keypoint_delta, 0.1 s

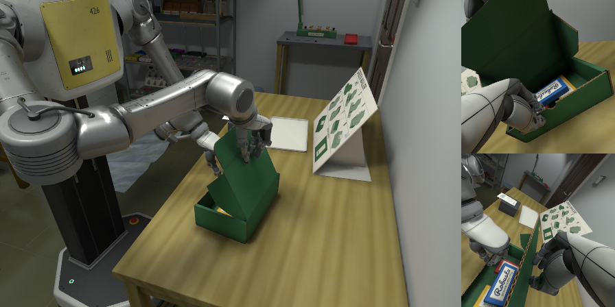R 52 443 694, 0 100 -1, 59 0 81, 22, tips 15 32 134, 25 69 135, 7 69 135, -11 44 71. L -25 579 776, 13 99 -5, -91 14 40, 0, tips 17 -43 134, 26 -56 135, 6 -57 135, -11 -47 60. Base. Camera 1403, 0 54 84, 100 0 0

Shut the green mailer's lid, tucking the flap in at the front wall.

R486510506496501498502501505t500500500i500500501m500500500r500500500 L500500500501499499501499499t499472487i496513493m499511493r500500500 B500500500
